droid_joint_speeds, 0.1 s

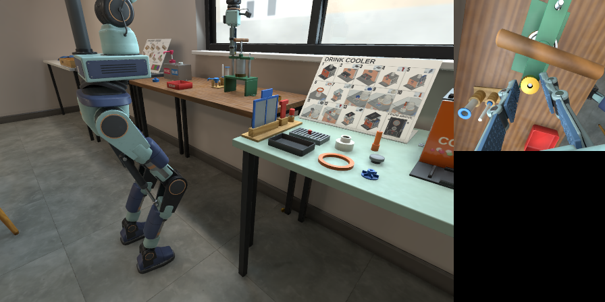R joints -7 39 -2 76 2 65 53, 615 66 1000, 1 1 -100, -74 -67 -1, 38. Torso joints 363. Base. Camera -201 -1029 1036, 53 74 -42, 82 -58 0

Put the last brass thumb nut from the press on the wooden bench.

[-0.33, 0.01, -0.49, 0.03, 0.30, -0.03, 1.96, 0.73, 0.000, 0.000, 0.000, 0.00]
